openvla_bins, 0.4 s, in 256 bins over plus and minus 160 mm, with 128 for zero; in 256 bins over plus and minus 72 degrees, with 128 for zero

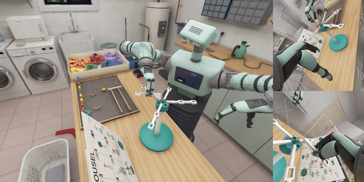R 55 11 563, -3 95 31, 8 31 -95, 3, tips 12 31 104, 17 47 105, 3 46 105. L 324 106 436, -2 80 59, 97 15 -17, 81, tips 13 10 103, 18 -89 104, 3 -90 105. Base. Camera 647, 2 -80 -60

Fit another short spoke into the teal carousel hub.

129 133 128 128 128 128 0 128 128 128 128 128 128 128 128 128 128 127 128 128 128 128 255 128 128 128 128 128 128 128 128 128 128 128 128
